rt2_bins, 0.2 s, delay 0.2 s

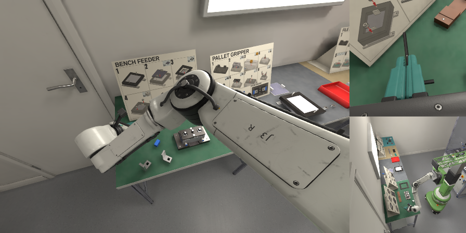R 913 201 72, 55 -57 -61, -71 -70 0, 5. Base. Head -22 50. Camera 514 167 570, 59 -23 -77, -37 -93 0

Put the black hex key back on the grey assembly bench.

0 128 128 117 128 128 128 254 128 128 128 128 128
